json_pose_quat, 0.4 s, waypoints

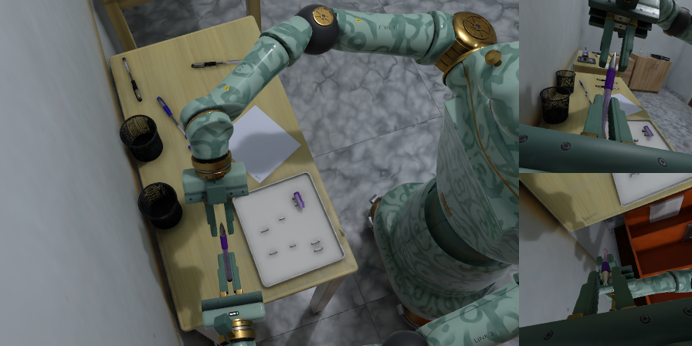R 682 -7 250, 9 64 -77, -99 10 -4, 19. L 689 43 200, -9 -99 -6, -99 9 -5, 10. Base. Camera 654 273 1160, -7 -37 -92, -97 25 -3
{"right": {"position": [0.682, -0.007, 0.250], "rotation": [0.266, -0.636, 0.692, 0.216], "gripper": 0.019}, "left": {"position": [0.689, 0.043, 0.200], "rotation": [0.495, 0.479, -0.550, 0.472], "gripper": 0.010}, "base": [0.000, 0.000, 0.000]}

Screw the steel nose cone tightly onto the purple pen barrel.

{"right": {"rotation": [0.336, -0.887, 0.310, 0.063]}, "left": {"gripper": 0.000}, "base": [0.000, 0.000, -0.001]}
